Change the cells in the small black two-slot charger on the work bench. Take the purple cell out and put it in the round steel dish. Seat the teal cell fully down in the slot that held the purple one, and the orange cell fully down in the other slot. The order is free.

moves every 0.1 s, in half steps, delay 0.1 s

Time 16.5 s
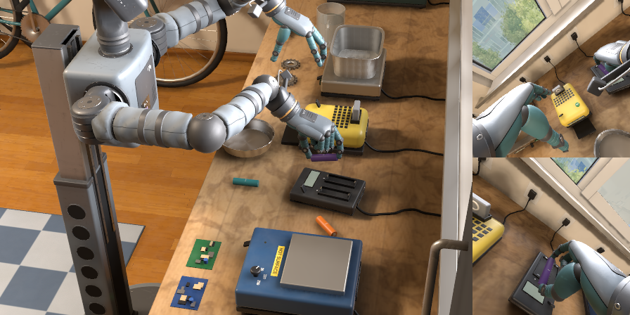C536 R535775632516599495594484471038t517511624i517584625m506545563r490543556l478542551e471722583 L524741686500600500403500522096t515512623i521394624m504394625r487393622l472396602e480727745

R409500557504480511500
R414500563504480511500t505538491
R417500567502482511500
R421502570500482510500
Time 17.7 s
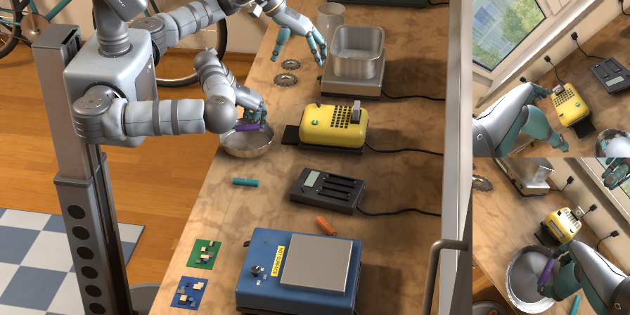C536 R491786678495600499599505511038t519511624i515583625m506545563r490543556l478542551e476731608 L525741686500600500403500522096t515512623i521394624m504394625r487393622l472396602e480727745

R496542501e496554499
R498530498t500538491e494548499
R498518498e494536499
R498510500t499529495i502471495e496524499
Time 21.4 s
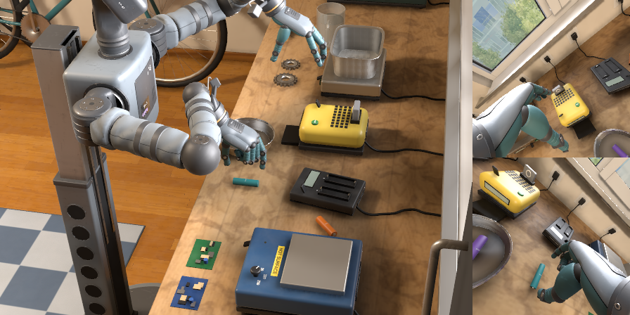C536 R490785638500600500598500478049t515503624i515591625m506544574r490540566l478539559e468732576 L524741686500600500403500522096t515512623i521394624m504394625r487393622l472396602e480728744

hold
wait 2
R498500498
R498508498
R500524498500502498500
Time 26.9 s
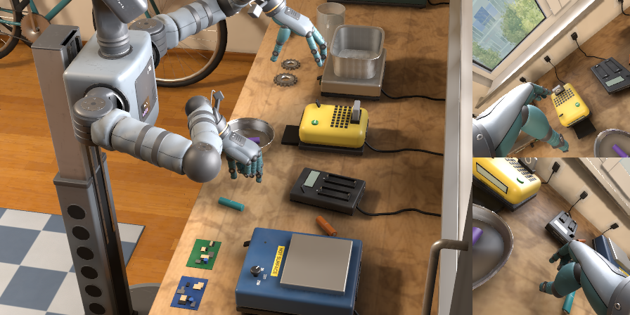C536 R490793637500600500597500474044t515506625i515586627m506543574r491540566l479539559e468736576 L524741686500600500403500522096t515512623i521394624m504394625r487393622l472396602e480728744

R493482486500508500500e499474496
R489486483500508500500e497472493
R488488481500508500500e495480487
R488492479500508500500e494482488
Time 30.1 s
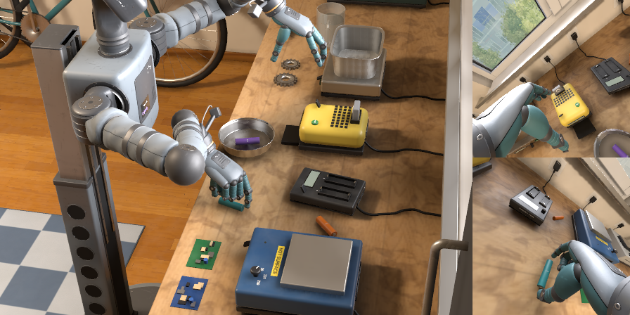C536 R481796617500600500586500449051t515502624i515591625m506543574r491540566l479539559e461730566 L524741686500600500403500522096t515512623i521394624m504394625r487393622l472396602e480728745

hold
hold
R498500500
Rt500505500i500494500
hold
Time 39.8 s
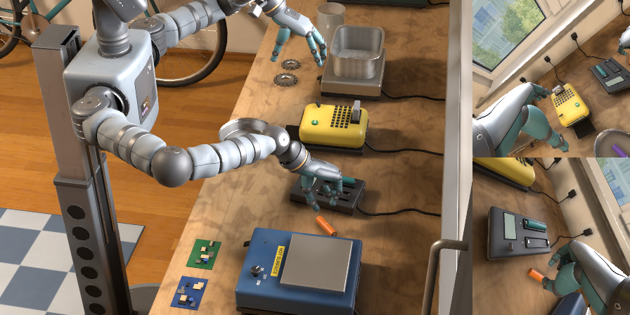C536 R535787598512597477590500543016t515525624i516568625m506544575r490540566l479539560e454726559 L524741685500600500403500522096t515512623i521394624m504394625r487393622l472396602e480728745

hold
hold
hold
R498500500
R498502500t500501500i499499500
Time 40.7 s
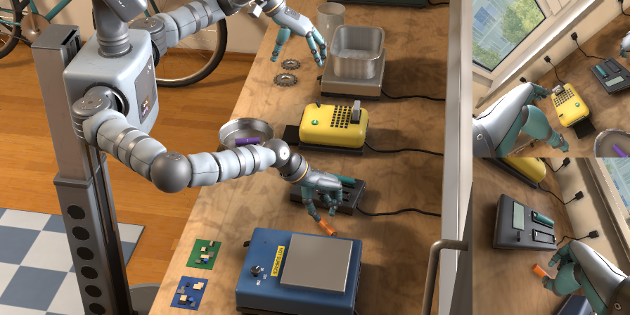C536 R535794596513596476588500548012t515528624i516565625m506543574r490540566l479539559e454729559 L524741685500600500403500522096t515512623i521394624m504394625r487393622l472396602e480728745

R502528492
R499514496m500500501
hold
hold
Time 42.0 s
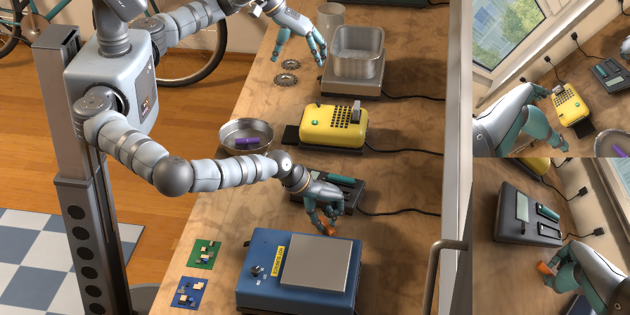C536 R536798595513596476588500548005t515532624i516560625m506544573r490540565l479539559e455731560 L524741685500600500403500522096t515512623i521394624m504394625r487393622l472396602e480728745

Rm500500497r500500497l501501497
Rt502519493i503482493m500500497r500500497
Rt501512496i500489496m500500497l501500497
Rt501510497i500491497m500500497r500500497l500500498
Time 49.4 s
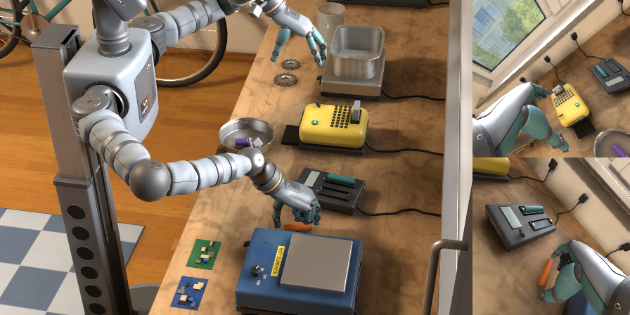C536 R520796595500600500600500506050t515502624i515591625m506543574r490540566l479539559e445728552 L524741685500600500403500522096t515512623i521394624m504394625r487393622l472396602e480727745

hold
hold
Rt500506500i500495500
hold
Rt500506500
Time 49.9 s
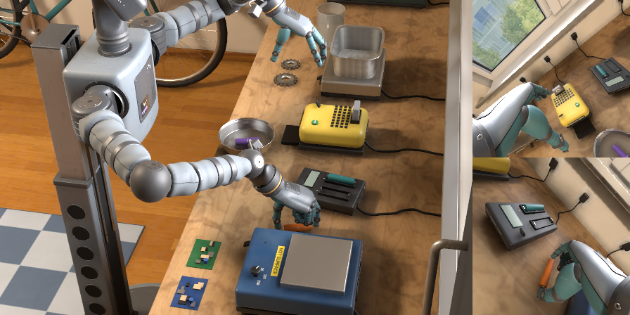C536 R519797595500600500600500506045t515506624i515587625m506543574r490540566l479539559e445728552 L524741685500600500403500522096t515512623i521394624m504394625r487393622l472396602e480727745

Rt500506500i500495500
Ri500495500
Rt500501500i500499500
Rt501509500i501492500m500500499r500500499l500500499
Rt501518499i501483499m501500497r500500497l501500497
Rt502525497i502476497
Rm500500497r500500497
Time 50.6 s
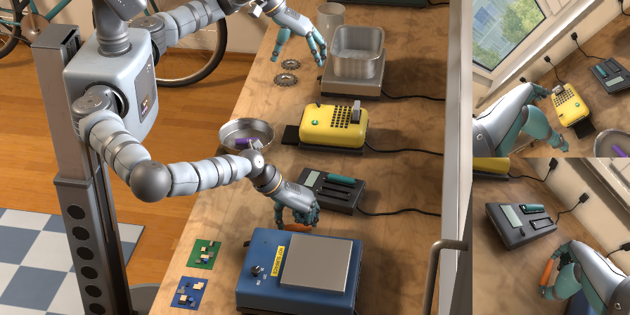C536 R519797595500600500600500506039t515510624i515584626m506543573r490540565l479539558e445728552 L524741685500600500403500522096t515512623i521394624m504394625r487393622l472396602e480727745

Rt502524497i502476497m500500497r500500497l501501497
R498500500m500500497
Rm500500497r500500497
Rm500500497r500500497l500500498
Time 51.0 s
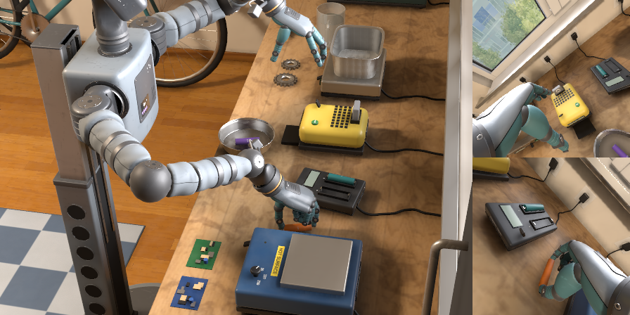C536 R519797595500600500600500506038t515510624i515584626m506544569r490540561l479540555e445728552 L524741685500600500403500522096t515512623i521394624m504394625r487393622l472396602e480727745

hold
R498494500500502500500m500500497r500501497l500500498
R498484502
R501464504501504496500
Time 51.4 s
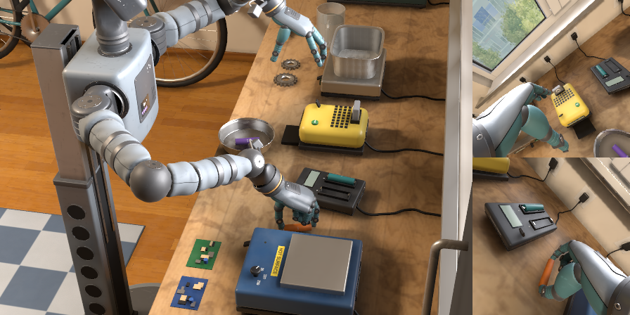C536 R519796595500600500600500505038t515510625i515583626m506544566r491540558l479540553e445728552 L524741685500600500403500522096t515512623i521394624m504394625r487393622l472396602e480727745

R506442508499512494500m500501498r499501499l500501499
R516430518500520492500
R530432531498526489500e537470529
R543446545499530487500m500501499r500501499l500501499e557474548
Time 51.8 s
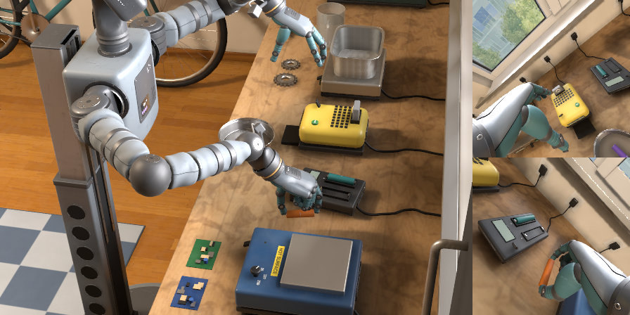C536 R523783598505600500600495494039t515510625i515583626m506544563r490542557l479541551e448722555 L524741685500600500403500522096t515512623i521394624m504394625r487393622l472396602e480727745

R555464555497532487500
R561484559497532487500
R557500556497530487500
R543512545498524489500
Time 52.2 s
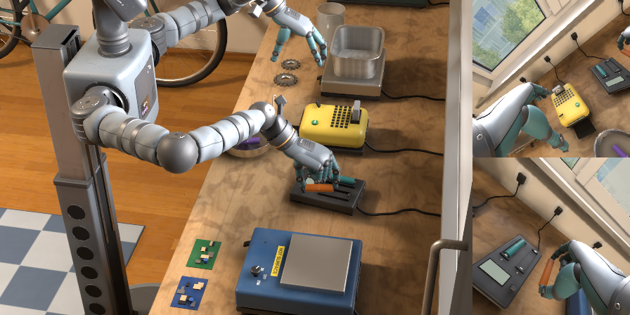C536 R536777609514599495594486470039t515510625i515583626m506545563r490542556l478542551e463720570 L525741686500600500403500522096t515512623i521394624m504394625r487393622l472396602e480727745

R528518529497514493500
R515518514499508496500
R505512505
R500508502
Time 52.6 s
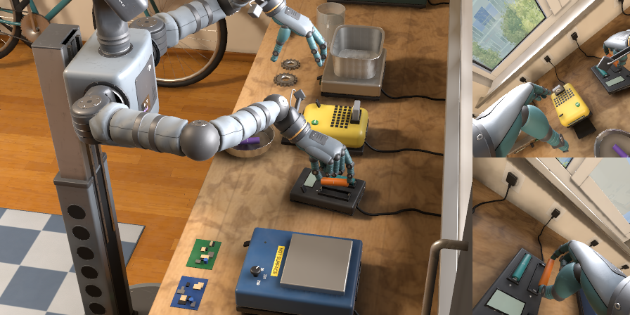C536 R542781615517598492590481461039t515510625i515583626m506545563r490542556l478542551e468723577 L525741686500600500402500522096t515512623i521394624m504394625r487393622l472396602e480727745

R498502500
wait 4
R497498497
hold
hold
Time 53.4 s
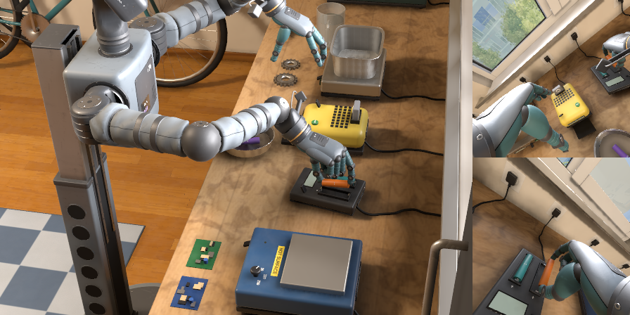C536 R542781615518598493590481461039t515510625i515583626m506545563r490542556l478542551e468723577 L524741686500600500403500522096t515512623i521394624m504394625r487393622l472396602e480727745

hold
R496504499
R494508499498498498500
R494514499
R494516499t501525496r500501500
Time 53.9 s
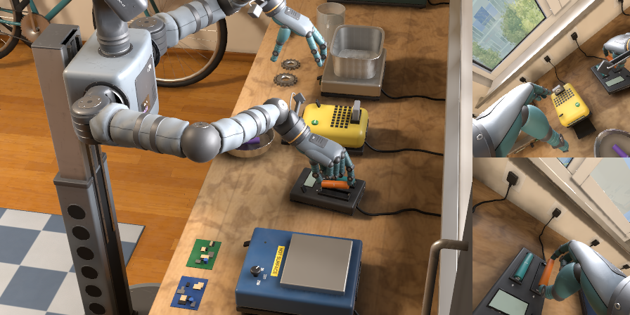C536 R542782615519598492590480462039t515510625i515583626m506545563r490542556l478542551e468724577 L524741686500600500403500522096t515512623i521394624m504394625r487393622l472396602e480727745

R494516501500500502500
R496512499503500505500
R498508498506500512500
R501506496507500516500
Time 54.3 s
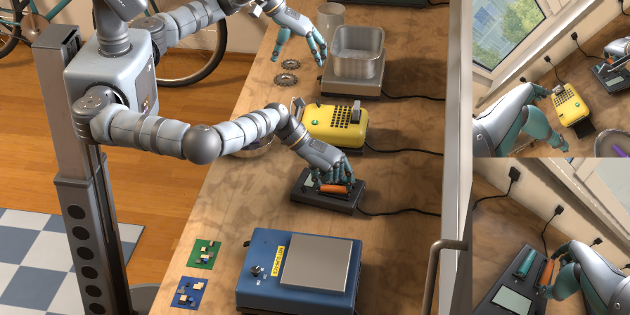C536 R542786615514599494591485461039t515511624i515584626m506545563r490543556l478542551e468726578 L524741686500600500403500522096t515512623i521394624m504394625r487393622l472396602e480727745

R503506497507500516500
R503508497507500516500
R501510496507500514500
R501508496506500512500
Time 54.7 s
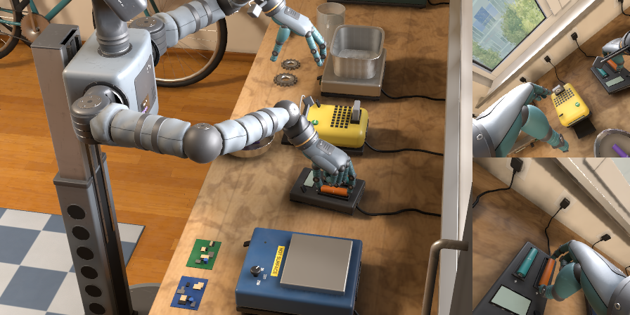C536 R542787615503600499592497461039t515511624i515584626m506545563r490543556l478542551e469726579 L524741686500600500403500522096t515512623i521394624m504394625r487393622l472396602e480727745

hold
R497506497
hold
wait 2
Rt501518498i502482498
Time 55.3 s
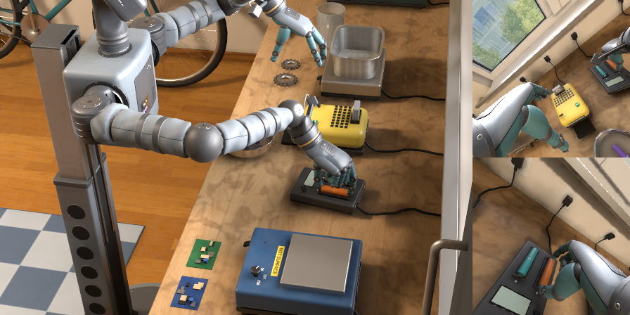C536 R543787616501600500592499461039t515510624i515584626m506545563r490543556l478542551e470726580 L524741686500600500403500522096t515512623i521394624m504394625r487393622l472396602e480727745

R497504495t500506500i500494500
R497502497t500499500i500501500
R498498498t500499500i500502500
R498492498t500499500i500502500
R498486500t500502500i500499500m500498512r500497510l501497509
R496482499t500508500i500494500m500498510r500497509l501498508
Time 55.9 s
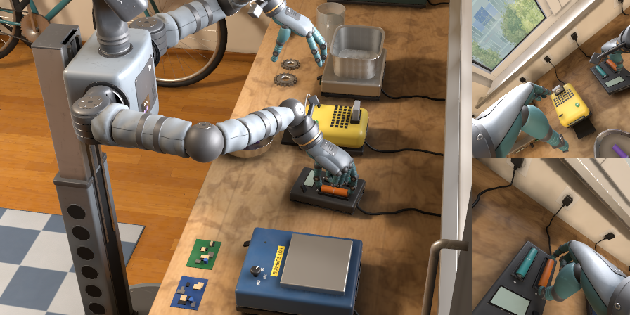C536 R543786615500600500592500461043t515507624i515586626m506544564r490542557l479541552e470725580 L525741685500600500403500522096t515512623i521394624m504394625r487393622l472396602e480727745

R496484499t501512500i501489500m500499505r500499505l500499504
R496490499t501512499i501488499m500500497r500500497l500501498
R496494499t500499500i500499500m500500502r500500502l500500502
Rt499501500i499498500m500500504
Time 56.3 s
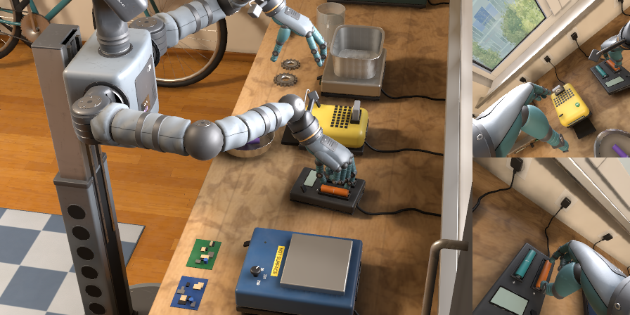C536 R543784616500600500592500461025t515519624i516574625m506543570r490540562l479540556e469724580 L524741686500600500403500522096t515512623i521394624m504394625r487393622l472396602e480727745

Ri499498500
Rt500507499i500492499m500501500r500501500l500500499
R498502498t501500500i500499500m500500501r500500501l500500501
R498508498t500501500l500500501
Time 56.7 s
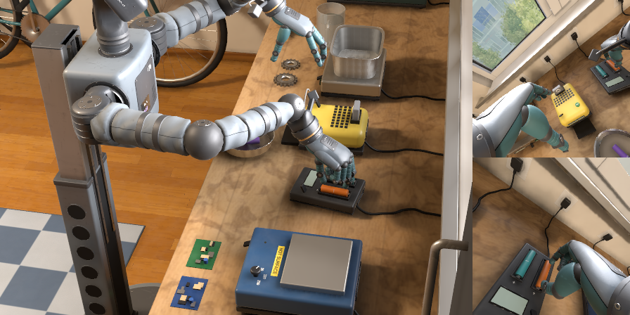C536 R543784615500600500592500461022t515521624i515571625m506544573r490541565l479539559e469724580 L524741686500600500403500522096t515512623i521394624m504394625r487393622l472396602e480727745

R496512499r500500501l500500501
R496514499
R496520499i500502500
R496520499
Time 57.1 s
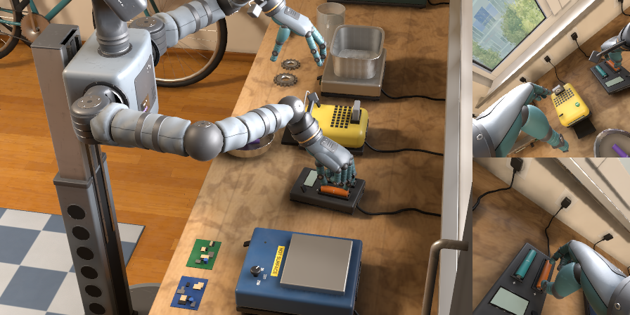C536 R543785616501600500592499461024t515520624i515573625m506543574r490540566l478539560e470725580 L524741686500600500403500522096t515512623i521394624m504394625r487393622l472396602e480727745

R496520499
hold
R495520497
Rt502500501
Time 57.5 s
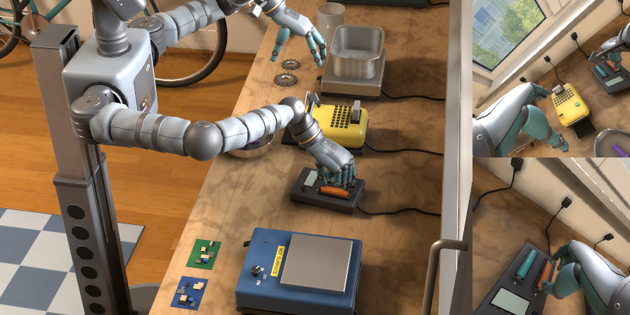C536 R543785616501600500592499461024t514519624i515574625m506543574r490540566l478539560e470725580 L524741686500600500403500522096t515512623i521394624m504394625r487393622l472396602e480727745

Ri500502501
hold
R494510499
R494498499t502497500i500505500
R494472499t502490500i499512500
R495442497t501484500i500519500
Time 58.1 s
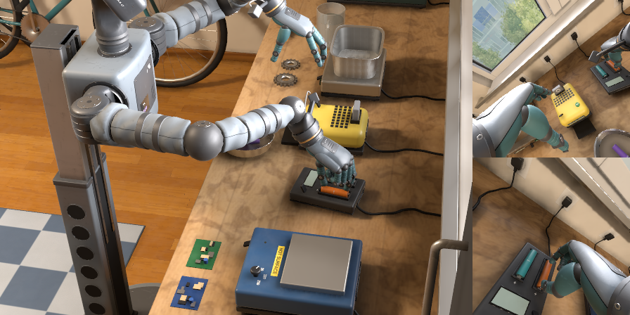C536 R543785616499600500592500461027t516518625i515576626m506543574r490540566l478539560e469724580 L525741686500600500403500522096t515512623i521394624m504394625r487393622l472396602e480727745

R490416498t499486500i500514500
R484406500i500506500
R466408498
R448418496
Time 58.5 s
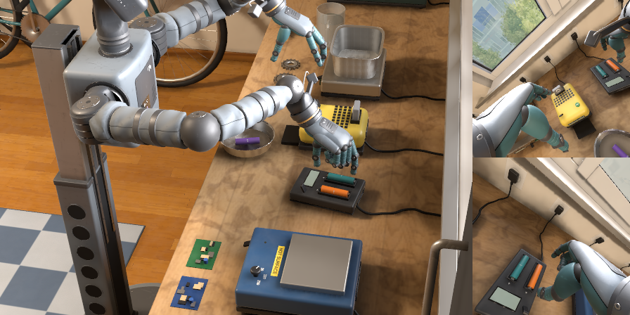C536 R541766616500600500592500461049t515503625i515592626m506543574r490540566l478539560e467714577 L524741686500600500403500522096t515512623i521394624m504394625r487393622l472396602e480727745

R431442495
R423466495
R437484496
R458496497
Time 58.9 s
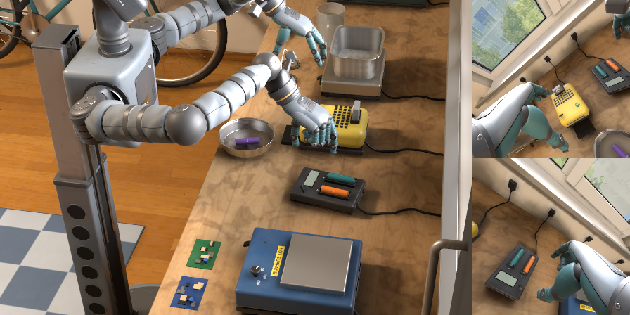C536 R526755615501600500592499461050t515503625i515591626m506543574r490540566l478539560e460709570 L524741686500600500403500522096t515512623i521394624m504394625r487393622l472396602e480727745

R480502498
hold
R496500499
hold
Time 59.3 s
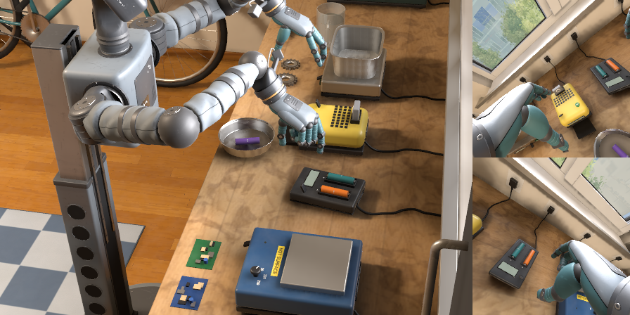C536 R523755615500600500592500461050t515503625i515591626m506543574r490540566l478539560e459709569 L525741686500600500403500522096t515512623i521394624m504394625r487393622l472396602e480727745

hold
R498500500
hold
hold
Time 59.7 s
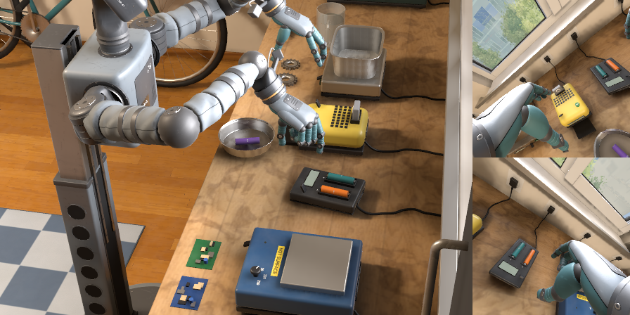C536 R523755615500600500592500461050t515503625i515591626m506543574r490540566l478539560e459709569 L524741686500600500403500522096t515512623i521394624m504394625r487393622l472396602e480727745

hold
hold
hold
hold
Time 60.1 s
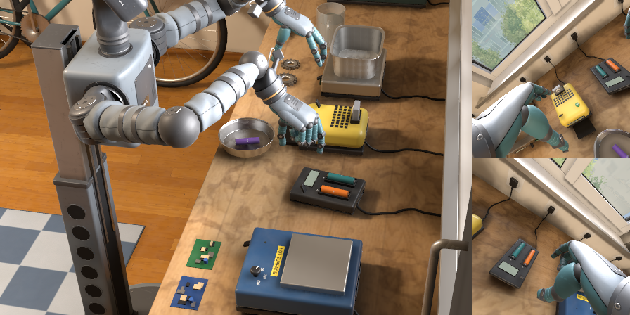C536 R523755615500600500592500461050t515503625i515591626m506543574r490540566l478539560e459709569 L524741686500600500403500522096t515512623i521394624m504394625r487393622l472396602e480727745

done
